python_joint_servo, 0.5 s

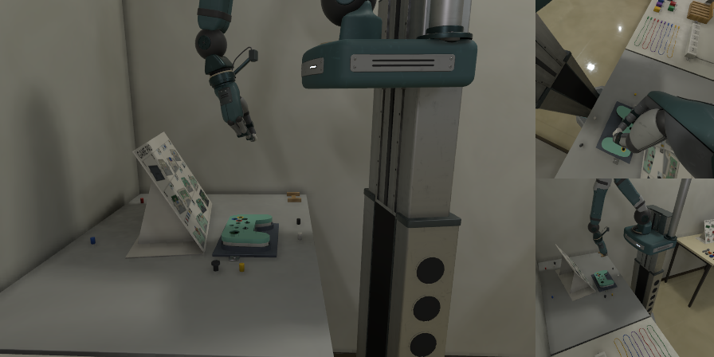R joints 23 33 136 28 -88, 263 -123 1069, -48 -45 -75, 17 79 -58, 0, tips 15 37 124, 16 58 125, 7 44 63. Torso joints 883. Base. Camera 312 833 1178, -9 -97 -23, -100 9 -1
arm.servo_j([0.405, 0.582, 2.370, 0.496, -1.533])
arm.gripper.move(0.000)
arm.move_thumb(0.015, 0.037, 0.124)
arm.move_index(0.016, 0.058, 0.125)
arm.move_middle(0.007, 0.044, 0.063)
torso.move(0.883)
base.move(0.000, 0.000, 0.000)

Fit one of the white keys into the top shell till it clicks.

arm.servo_j([0.385, 0.810, 2.380, -0.025, -1.003])
arm.move_thumb(0.016, 0.045, 0.121)
arm.move_index(0.017, 0.049, 0.122)
arm.move_middle(0.006, 0.044, 0.063)
